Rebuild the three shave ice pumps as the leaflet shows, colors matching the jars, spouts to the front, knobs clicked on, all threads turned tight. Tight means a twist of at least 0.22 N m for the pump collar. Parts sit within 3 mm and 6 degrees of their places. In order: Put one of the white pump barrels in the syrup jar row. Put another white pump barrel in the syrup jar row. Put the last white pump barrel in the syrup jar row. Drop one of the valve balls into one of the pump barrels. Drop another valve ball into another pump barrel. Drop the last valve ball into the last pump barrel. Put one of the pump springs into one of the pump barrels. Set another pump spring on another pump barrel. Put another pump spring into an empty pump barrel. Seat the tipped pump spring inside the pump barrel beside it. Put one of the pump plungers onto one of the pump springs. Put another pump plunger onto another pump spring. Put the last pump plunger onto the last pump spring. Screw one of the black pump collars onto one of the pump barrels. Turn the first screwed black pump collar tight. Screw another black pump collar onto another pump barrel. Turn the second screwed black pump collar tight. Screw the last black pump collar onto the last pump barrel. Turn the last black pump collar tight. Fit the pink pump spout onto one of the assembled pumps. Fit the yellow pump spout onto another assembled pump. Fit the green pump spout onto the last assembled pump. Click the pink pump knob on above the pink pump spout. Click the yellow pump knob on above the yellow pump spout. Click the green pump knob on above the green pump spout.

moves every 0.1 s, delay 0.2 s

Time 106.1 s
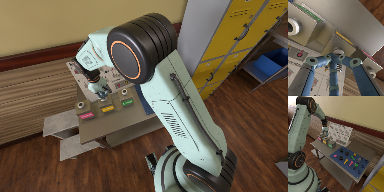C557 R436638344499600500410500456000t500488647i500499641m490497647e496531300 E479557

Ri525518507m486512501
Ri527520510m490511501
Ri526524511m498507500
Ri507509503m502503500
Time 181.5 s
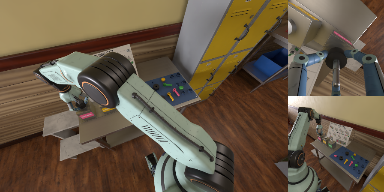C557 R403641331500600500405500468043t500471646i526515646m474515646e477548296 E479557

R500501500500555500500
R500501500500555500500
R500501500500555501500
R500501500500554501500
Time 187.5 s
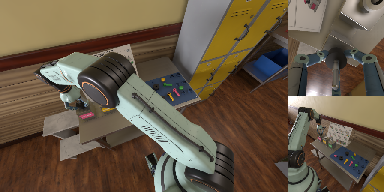C557 R403642331500600500523500403043t500471646i526514646m475516646e477548296 E479557

R500500500499555500500
R500500500500555500500
R500500499500555500500
R500500499500554501500
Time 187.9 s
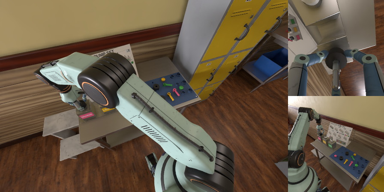C557 R404642331500600500444500417043t500471646i526515646m475515646e477548296 E479557

R500500500500555501500
R500500500499555500500
R499500500499555500500
R500500500500555501500
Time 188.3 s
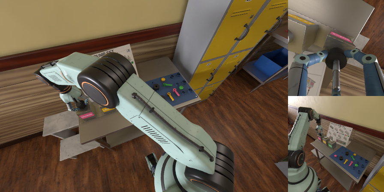C557 R404642331500600500401500486043t500471646i525515646m474515646e477548296 E479557

R500500500500555501500
R500500500500555500500
R500500501500555500500
R500500501500555501500
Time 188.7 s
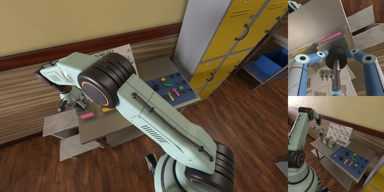C557 R404642331500600500423500563043t500472646i526515646m474515646e477548296 E479557

R500500500500555501500i483491493m516487493
R500500500500555500500
R500500501500555500500
R500500501500555501500
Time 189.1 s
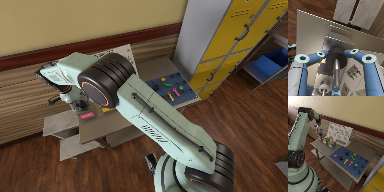C557 R403642331500600500495500600043t500471646i526515646m474515646e477548296 E479557

R501500500500555501500
R501500500500555500500
R501500500500554500500
R501500500500555500500t500512496i487493495m512491495
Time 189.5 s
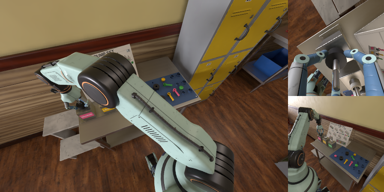C557 R403643331500600500571501571043t500471647i525515646m474515646e477548297 E479557

R501500500500555500500t500504499i496498499m504497499
R500500500500551500500t500499500i501501500m499501500
R500500500500531500500t500497500i503502500m497502500
R500500500500512500500t500495500i504503500m496502500
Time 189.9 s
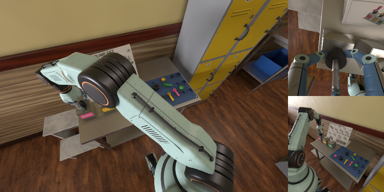C557 R403643331500600500600500496044t500470647i526515646m474515647e477548297 E479557

Rt500492500i507504500m494503500
Rt500494500i504502500m496502500
Rt500497500
R500500499500492500500
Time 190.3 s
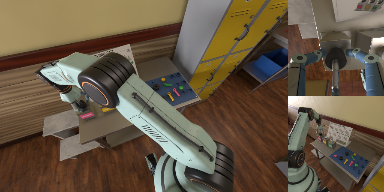C557 R403643331500600500597500477056t500463647i531518646m469518647e477548297 E479557

R500500499500472499500
R500500500500454499500
R500501500500446500500
R500501500500445500500
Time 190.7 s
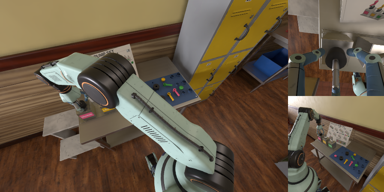C557 R403642331500600500600500505059t500462647i532518646m468519647e477549296 E479557

R500500500500446500500
R500500500500445500500
R500500500500445500500
R500500500500445500500
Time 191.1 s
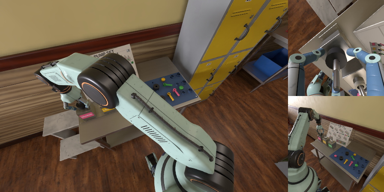C557 R403643331500600500564500577059t500462647i532518646m468519647e477549296 E479557

R500500500500445500500
R500500500500445500500
R500500500500445500500
R500500500500446500500
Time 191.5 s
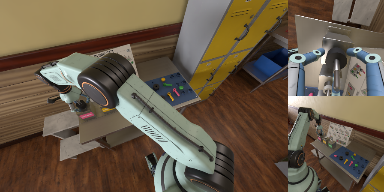C557 R403643331500600500485500599059t500462647i532518646m468519647e477549296 E479557

R500500500500445500500
R500500500501445500500
R500500500501446500500
R500499500500446499500
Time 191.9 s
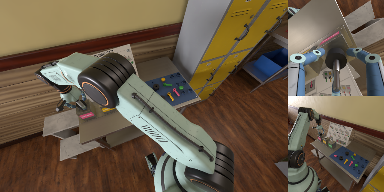C557 R403643331500600500417500555059t500462647i532518646m468519647e477548297 E479557

R500499501500445499500
R500500500500445500500
R500501500500446500500
R500500500501445500500
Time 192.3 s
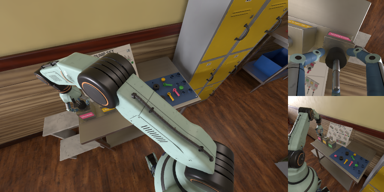C557 R403643331500600500403500476059t500462647i532518646m468519647e477549296 E479557

R500500500501445500500
R500500500500445499500
R500500500500445499500
R500500500500445500500
